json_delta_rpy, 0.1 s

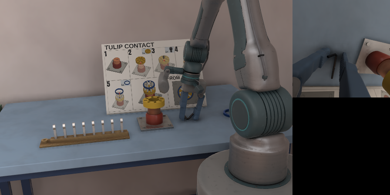R 432 95 16, 1 17 -98, 9 98 17, 33. Camera -712 408 491, 94 -14 -32, -16 -99 -4

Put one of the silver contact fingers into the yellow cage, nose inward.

{"arm": {"position": {"x": -0.4, "y": -0.3, "z": 1.0}}}
